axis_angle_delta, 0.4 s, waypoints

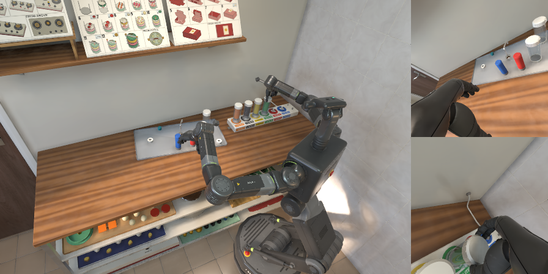R 583 -510 1011, 1 0 -100, 21 -98 0, 50, tips 9 13 124, 24 77 126, 6 78 125, -10 43 56, -22 41 51. L 511 339 1109, 0 0 -100, -100 0 0, 96, tips 15 12 123, 21 -106 124, 4 -106 125, -13 -107 122, -28 -104 102. Base. Camera -201 990 2064, 51 -54 -68, -70 -71 4

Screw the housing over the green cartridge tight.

right position: -0.1 0.1 0.1; rotation: 0.00 0.04 -1.00 15.1; gripper: 3.5; thumb: 1.3 1.8 -0.2; index: -0.2 -0.8 -0.1; middle: 0.0 -0.8 -0.2; ring: 0.0 0.0 0.0; little: 0.0 0.0 0.0
left position: 0.0 0.0 0.0; rotation: -0.99 0.02 -0.14 0.1
base: 0.0 0.0 0.0
